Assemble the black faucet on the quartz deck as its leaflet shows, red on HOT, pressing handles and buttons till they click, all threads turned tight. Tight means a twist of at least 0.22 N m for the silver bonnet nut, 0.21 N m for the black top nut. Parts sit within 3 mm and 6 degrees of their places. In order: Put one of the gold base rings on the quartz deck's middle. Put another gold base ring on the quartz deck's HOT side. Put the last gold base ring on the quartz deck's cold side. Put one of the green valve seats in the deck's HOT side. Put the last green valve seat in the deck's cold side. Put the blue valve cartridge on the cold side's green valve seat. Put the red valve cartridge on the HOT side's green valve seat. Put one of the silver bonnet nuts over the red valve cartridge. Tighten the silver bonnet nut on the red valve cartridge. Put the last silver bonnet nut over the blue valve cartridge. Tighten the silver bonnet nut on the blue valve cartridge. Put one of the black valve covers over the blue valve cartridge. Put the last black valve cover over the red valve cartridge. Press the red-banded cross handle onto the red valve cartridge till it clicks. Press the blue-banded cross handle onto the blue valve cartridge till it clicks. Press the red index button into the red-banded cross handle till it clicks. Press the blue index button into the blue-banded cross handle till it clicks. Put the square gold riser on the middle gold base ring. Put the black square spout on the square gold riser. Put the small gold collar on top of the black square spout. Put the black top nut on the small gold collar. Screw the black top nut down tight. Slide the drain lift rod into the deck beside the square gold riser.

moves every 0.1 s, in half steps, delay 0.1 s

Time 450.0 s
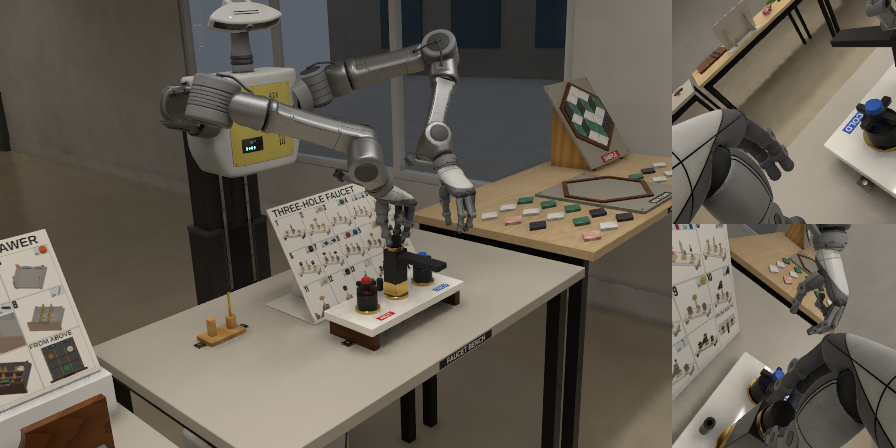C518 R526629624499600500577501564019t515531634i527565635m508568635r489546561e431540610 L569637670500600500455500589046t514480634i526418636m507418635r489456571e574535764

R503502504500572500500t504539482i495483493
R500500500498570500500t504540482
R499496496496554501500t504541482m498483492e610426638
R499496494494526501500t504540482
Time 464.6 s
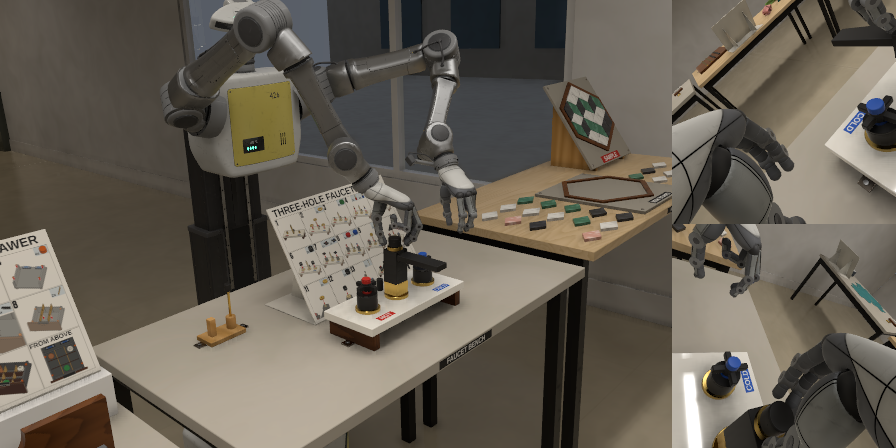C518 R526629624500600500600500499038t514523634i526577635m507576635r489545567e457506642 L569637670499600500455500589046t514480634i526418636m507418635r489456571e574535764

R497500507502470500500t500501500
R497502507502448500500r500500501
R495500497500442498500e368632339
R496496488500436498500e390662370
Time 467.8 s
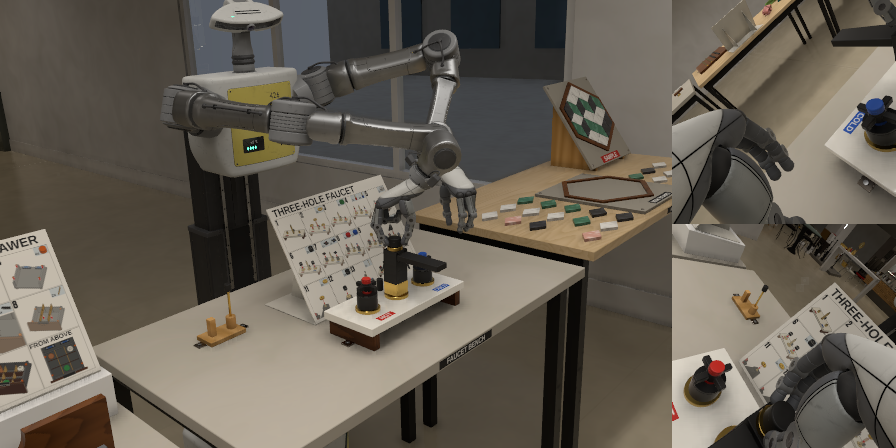C518 R525630624499600500404499529025t515528634i526568635m507570635r489544571e469560637 L569637670500600500455500589046t514480634i526418636m507418635r489456571e574534764

Rt501513497i499495498m500494498r500500498
Rt502520495i498491497m500490497r500500497
R496498503500528498500t502520494i499490497m499490496r500500497
R494496503500572498500t502523492i498488496m499488495r500500497e502508500
R494498503500600498500t502526491i498486495m499486494r500500497
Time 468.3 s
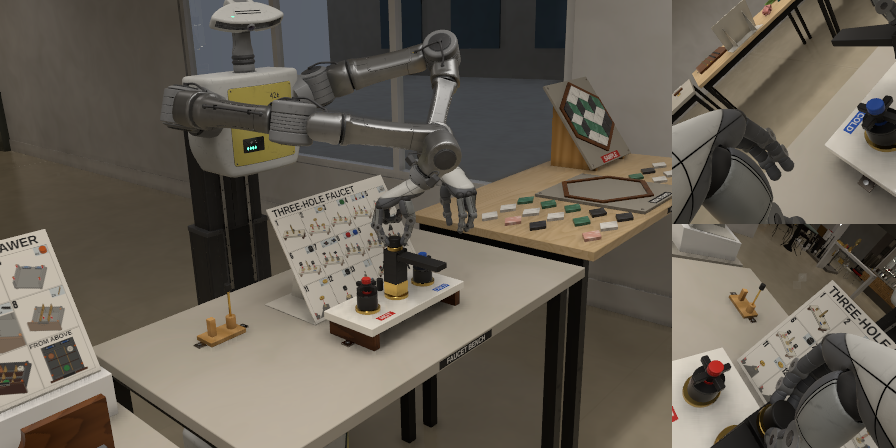C518 R526630624500600500407500536021t515531634i526567635m507569635r489544569e469560637 L569637670499600500455500589046t514480634i526418636m507418635r489456571e574534763

R496498503500608500500t503530488i497484494m499485493r500500497e465500459
R496496503500608500500t503534486i497483493m499483492r500501497
R498496502500608498500t504537483i497481492m499481491r500501497e416488422
R500496502501608496500t504537483r500501497e407480424
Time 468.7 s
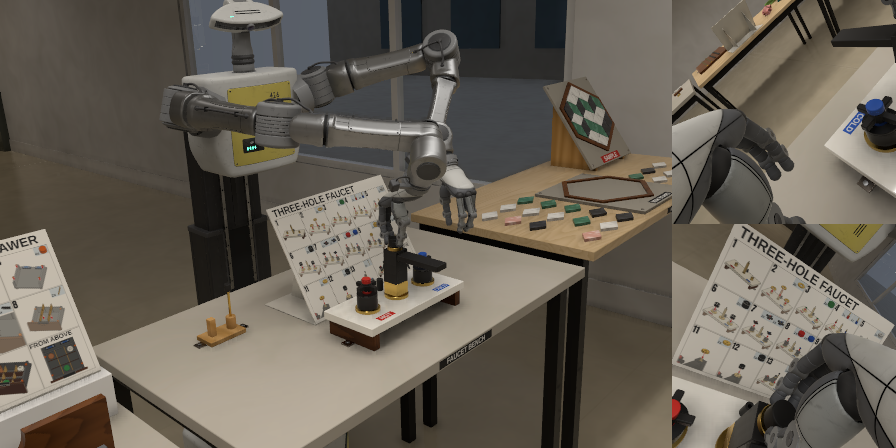C518 R525630624499600499460500592020t516532633i525567635m506568634r489544565e460559627 L569637670500600500455500589046t514480634i526418636m507418635r489456571e574534764

R500496502501608496500t504537484r500501497
R500496502502608498500t503537484e406462444
R502496500500606498500t503537484r500501498
R502496500499600496500t503537483m500482492r500501499e444424481
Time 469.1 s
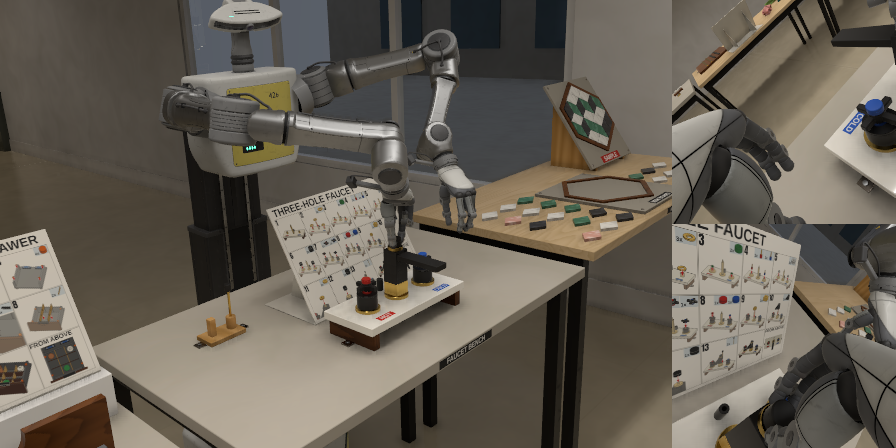C518 R526630624498600500539501592019t516532634i527566635m506568634r489545561e438552612 L569637670500600500455500589046t514480634i526418636m507418635r489456571e574535764

R502496502499592496500t503537483
R502498502500584498500t503537483
R503500506500574498500t503537483m500483492
R503500506500568498500t503537483
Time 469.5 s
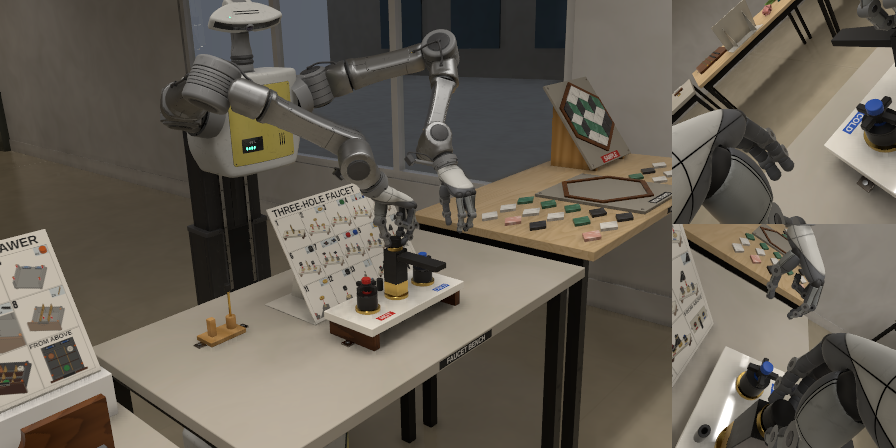C518 R526630624499600500590501544019t516532633i527566635m506567634r489546560e432530613 L569637670500600500455500589046t514480634i526418636m507418635r489456571e574535764

R503498504500564500500t503538483e633396657
R502496500496546501500t503538483m500484493
Rt503538483
R500496498t503538483
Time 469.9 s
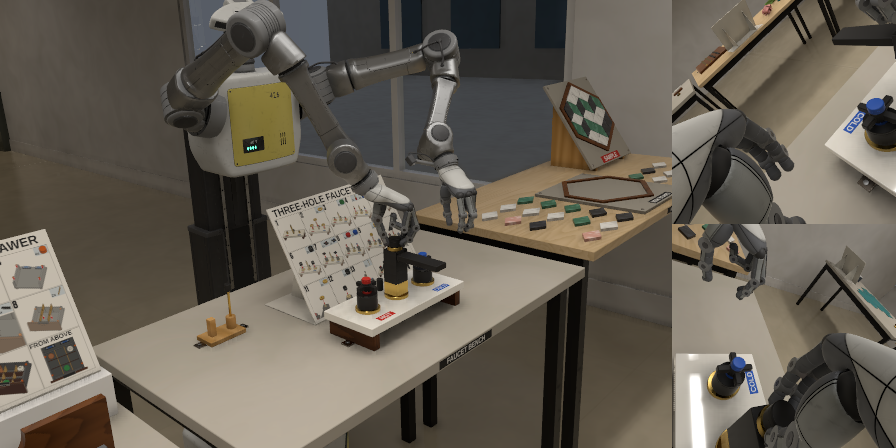C518 R526630624500600502600500501019t515531633i527565634m506567634r489546560e455507640 L569637670499600500455500589046t514480634i526418636m507418635r489456571e574534763

Rt503538483
Rt503534486i496484494m499485493
Rt501516495i498493497m500493497
Rt500499500i499500500m501500500
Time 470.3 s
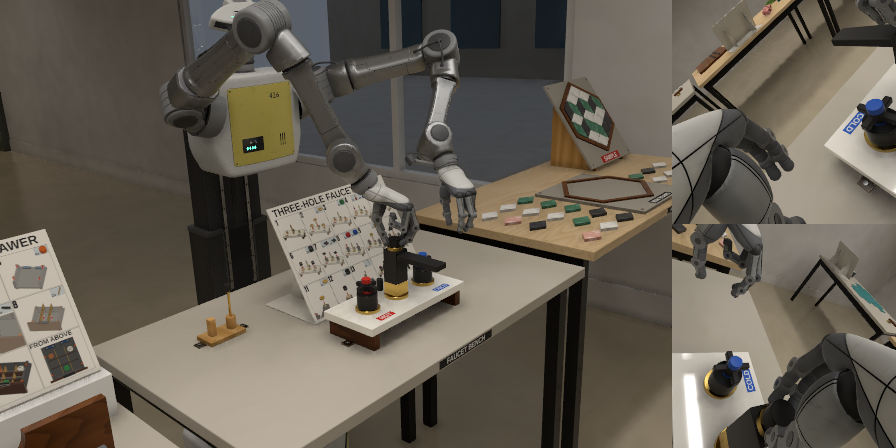C518 R526630624500600501600500500019t515531633i527565635m506567634r489546560e456507642 L569637670500600500455500589046t514480634i526418636m507418635r489456571e574534763

Ri500501500m501501500
R500496500500500500500m500501500
Rt500501500i500500499
Rt500500499i500501500m500502500
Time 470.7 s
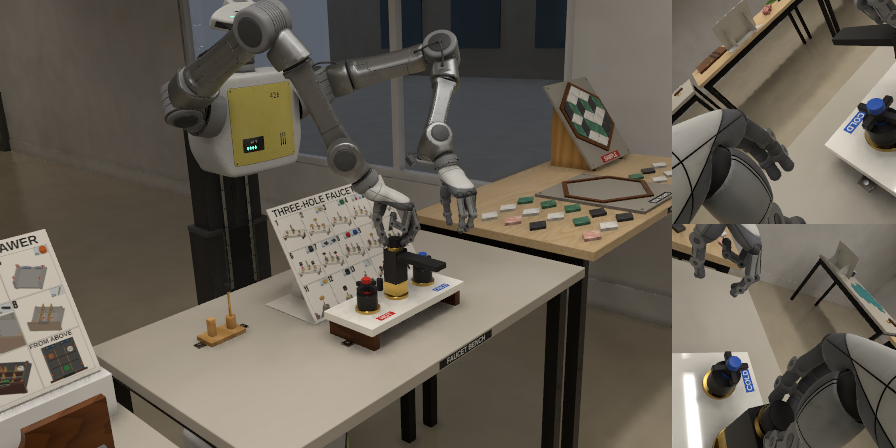C518 R526630624500600500600500499024t515528634i528567635m507568635r489546560e456506642 L569637670499600500455500589046t514480634i526418636m507418635r489456571e574534763

Rt500497499i499506500m500506500r500499502
Rt499495499i500510500m500507500r500498505
Rt499496500i498508500m500506500r500499506
Rt500498501i499504501m500503501r500499506
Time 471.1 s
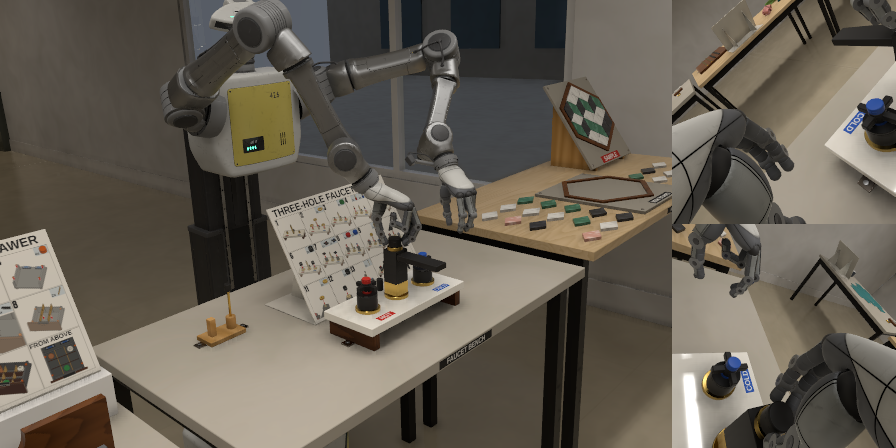C518 R526630624500600500600500499032t514525633i527573635m507574635r489545562e456506642 L569637670499600500455500589046t514480634i526418636m507418635r489456571e574534764

R496500503500480500500t500501501r500499506
R497502509502452502500
R496502503502438500500i499500500e370618337
R494496489500432498500r500500501e377658356
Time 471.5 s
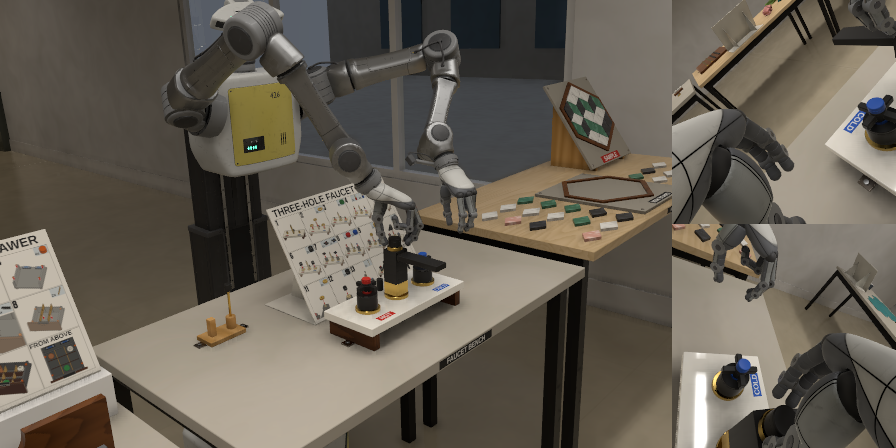C518 R527630626498600501599501517037t514524634i526577636m507577636r489544570e448512630 L569637670499600500455500589046t514480634i526418636m507418635r489456571e574535763

R494494489500422498500m500501500e417672400
R495494495502412498500e472656450
R494496503504402499500
R497498507504394499500e567596524
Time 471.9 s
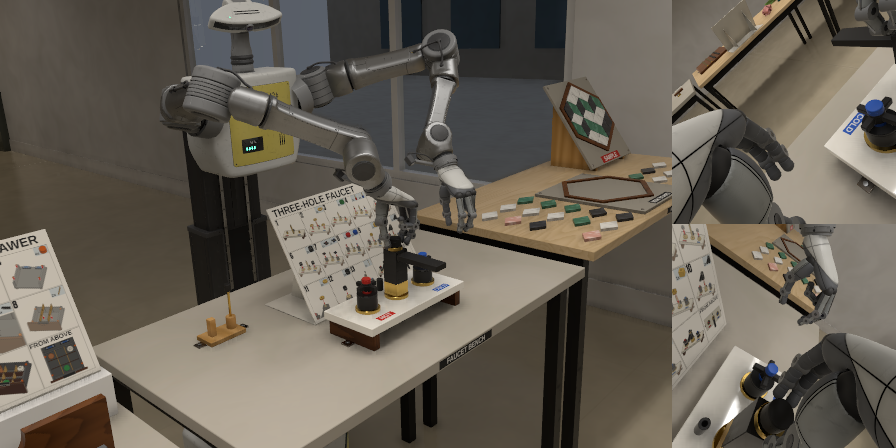C518 R526630624499600499574502568037t514524634i525577636m507577636r489544571e431542609 L569637669500600500455500589046t514480634i526418636m507418635r489456571e574535764

R497500505504392499500
R496498503502390502500e610550565
R494500503500390502500
R495500505500392502500e617522596
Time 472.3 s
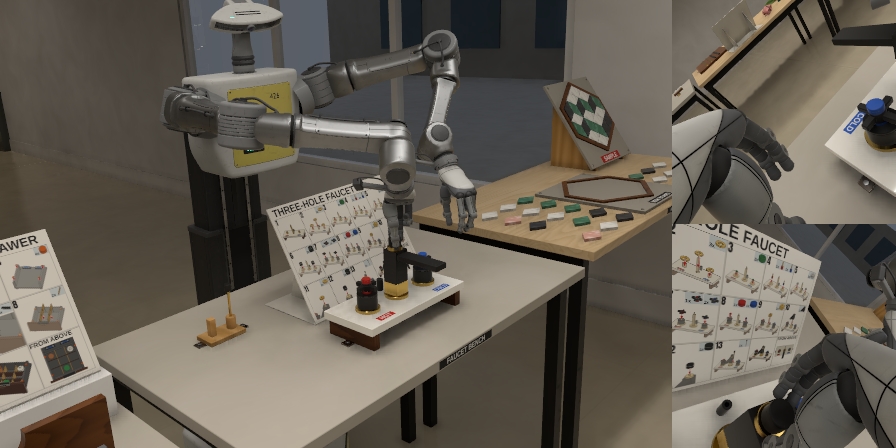C518 R526630624501600500502500600037t514524634i525577636m507578636r489544571e447557617 L569637670500600500455500589046t514480634i526418636m507418635r489456571e574535764

R493500505498392502500
R494496503496392503500e588512593
R492498503498392502500
R492496503498398502500
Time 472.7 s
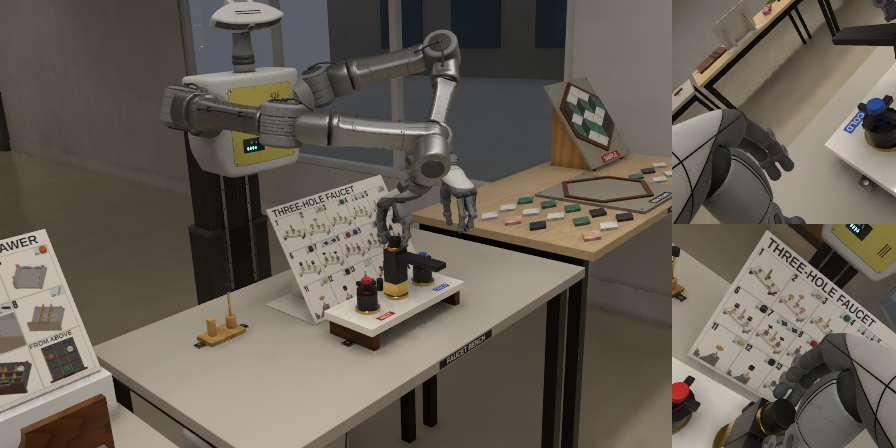C518 R526630624501600501429500570037t514524634i525577636m507578636r489544571e466560633 L569637670499600500455500589046t514480634i526418636m507418635r489456571e574534764

R492498501498436502500
R494498501
R494498503498496500500
R496498503
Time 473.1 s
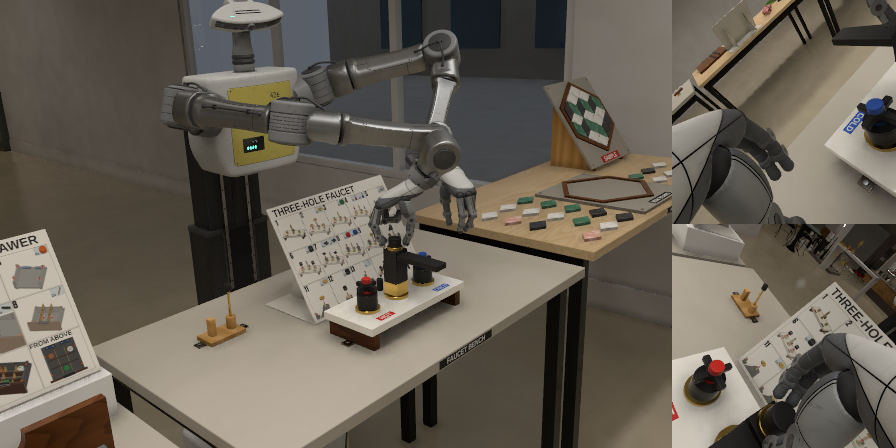C518 R525630624500600501404500529037t514524634i525577636m507578636r489544571e469560637 L569637670500600500455500589046t514480634i526418636m507418635r489456571e574534763

Rt500502500i500498500m500498500
R494498503t501505500i500495500m500494500
Ri500495500
Rt501504500i500495500m500494500
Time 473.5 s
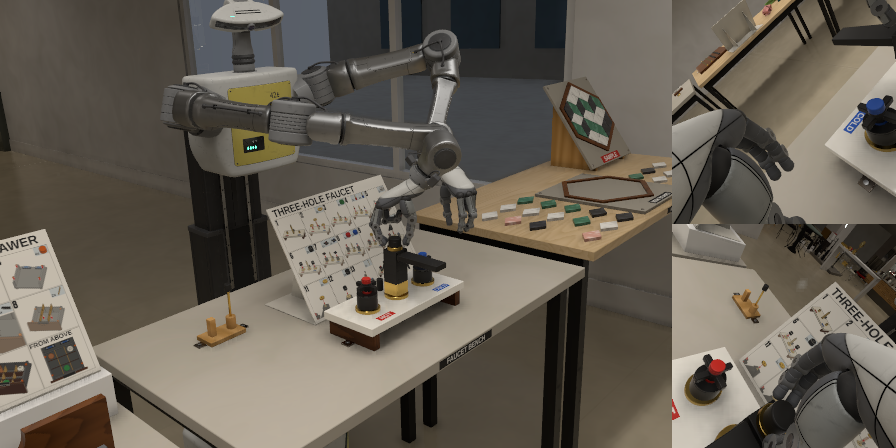C518 R526630624500600500404500529033t515526634i525575636m507575636r489544571e469560637 L569637670499600500455500589046t514480634i526418636m507418635r489456571e574534764

Rt501504500i500495500m500494500
Rt500499500i500495500m500494500
Ri500495500m500497500
Rt501508498i500496499m500496498
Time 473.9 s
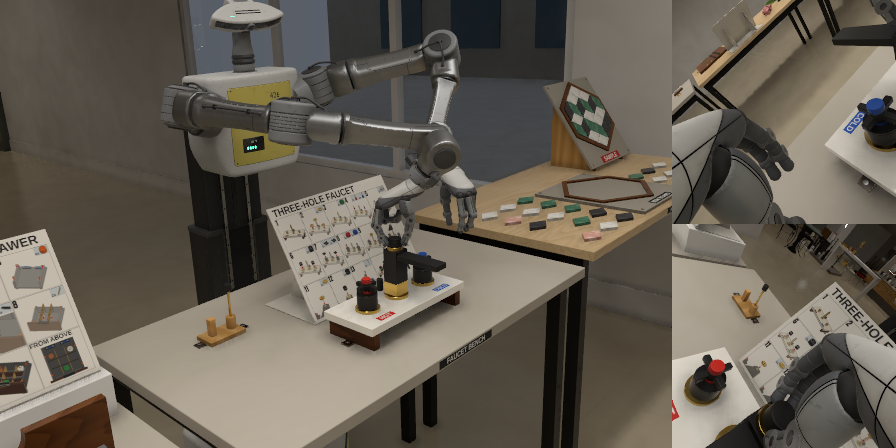C518 R525630624500600500404500529025t515528634i525569636m507569636r489544571e469560637 L569637670499600500455500589046t514480634i526418636m507418635r489456571e574534764

Rt502524493i499489496m500489494r500500498
Rt504538485i497482493m499482491r500500497
R496498501500506500500t503532488i497485494m499484493r500500497
R494498501500538500500t503530489m499485493r500500497e512504514
R494498503500572500500t503529489r500500497
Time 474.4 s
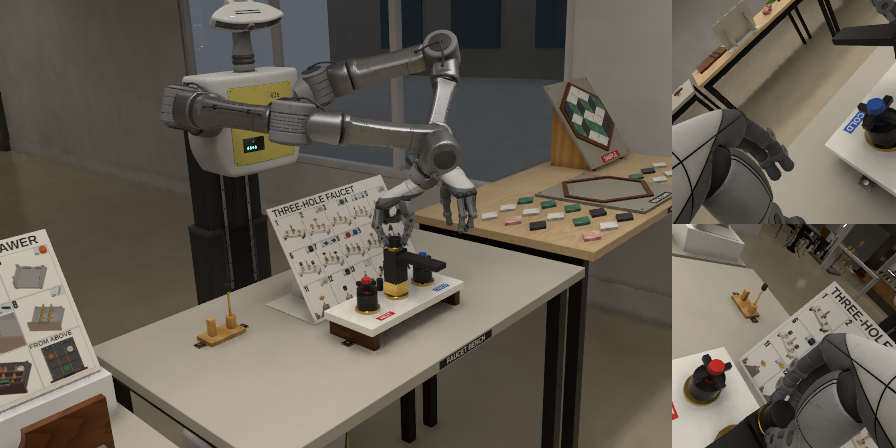C518 R526630624500600500405499530020t515531634i525568635m506567635r489544568e469560637 L569637670499600500455500589046t514480634i526418636m507418635r489456571e574534763

R496498503500588498500t503532488i498484494r500500497
R496498501500592498500t504535485i498481493m499483492r500501497
R496498501500590500500t504538483i497479492m499481491r500501497e453496451
R496498503500590500500t504538483r500501497
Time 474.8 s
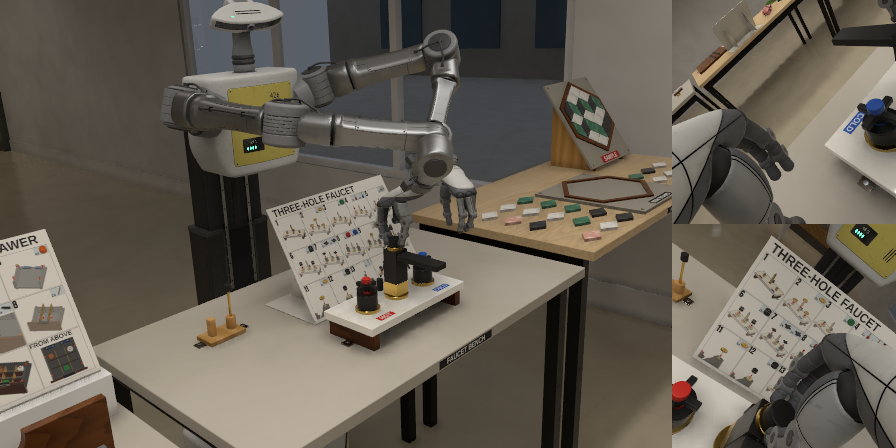C518 R526630624500600500439500580020t515531634i526568635m506567635r489544565e464560631 L569637670500600500455500589046t514480634i526418636m507418635r489456571e574534763

R496498503500590498500t504538483r500501497e424486433
R496498503502592498500t504538483
R498498502502592498500t504538483m500483492r500501499e420474446
R498498502502588498500t504539483r500501499
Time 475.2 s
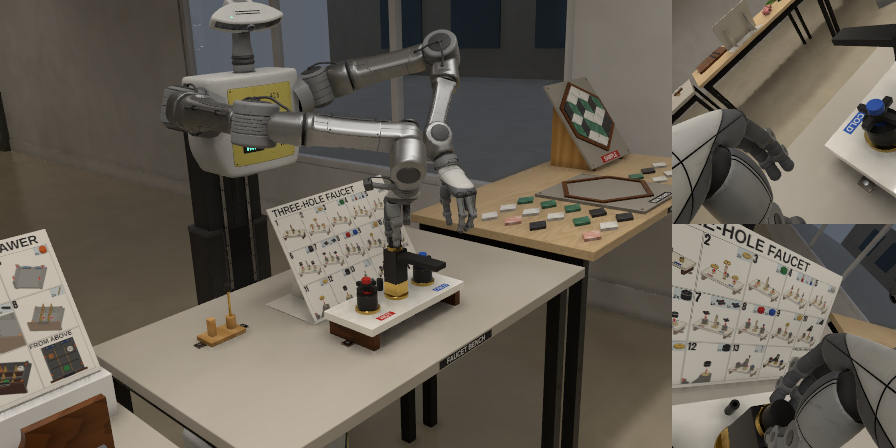C518 R526630624499600499504501600019t515531634i526567635m505566635r489546561e448556617 L569637670500600500455500589046t514480634i526418636m507418635r489456571e574534764

R498496502501574496500t504539483
R498496502500558498500t504539482e458470480
R498498502500550498500t503539482
R500498502500550498500t503539482e483458497
